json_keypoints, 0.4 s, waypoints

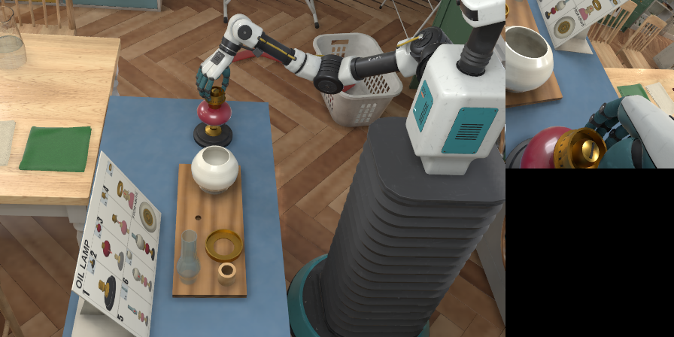R 589 -351 955, -1 0 -100, 75 66 -1, 50, tips 16 16 124, 21 81 125, 4 80 125, -12 74 122, -27 76 109. Base. Camera 638 1062 2121, -10 -68 -73, -99 4 9
{"arm": {"points": [589.5, -351.1, 1074.5, 562.5, -374.7, 954.8, 614.7, -328.3, 954.2], "thumb": [15.9, 15.6, 124.3], "index": [21.0, 80.9, 125.4], "middle": [4.2, 80.0, 125.1], "ring": [-12.5, 73.7, 121.7], "little": [-27.2, 75.8, 109.1]}, "base": [0.0, 0.0, 0.000]}

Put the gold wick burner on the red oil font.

{"arm": {"points": [588.7, -350.9, 1073.6, 561.0, -349.0, 953.7, 615.9, -353.3, 953.5], "thumb": [15.7, 45.6, 117.3], "index": [20.0, 62.5, 122.4], "middle": [4.9, 69.3, 122.4], "ring": [-12.5, 73.6, 121.7], "little": [-27.2, 75.6, 109.1]}, "base": [0.0, 0.1, 0.000]}
